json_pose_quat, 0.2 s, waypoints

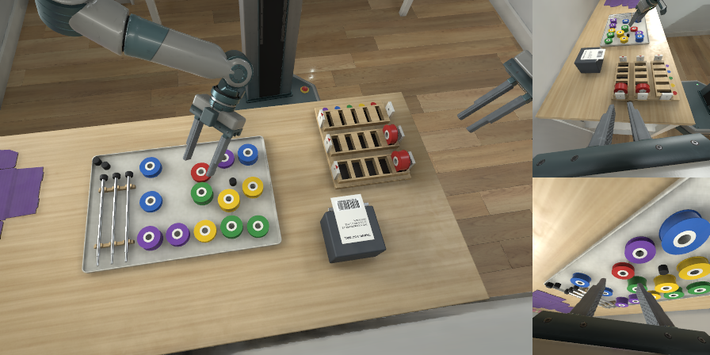R 608 -345 56, 44 -50 -75, 75 67 0, 69. L 682 314 166, 9 -66 -74, -99 -12 -1, 28. Base. Camera 1021 -265 786, -42 10 -90, 20 98 2
{"right": {"position": [0.608, -0.345, 0.056], "rotation": [0.326, 0.382, 0.853, -0.145], "gripper": 0.069}, "left": {"position": [0.682, 0.314, 0.166], "rotation": [0.235, 0.699, -0.619, 0.270], "gripper": 0.028}, "base": [0.000, 0.000, 0.000]}

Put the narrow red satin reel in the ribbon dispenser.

{"right": {"position": [0.609, -0.346, 0.040], "rotation": [0.329, 0.380, 0.851, -0.150]}}
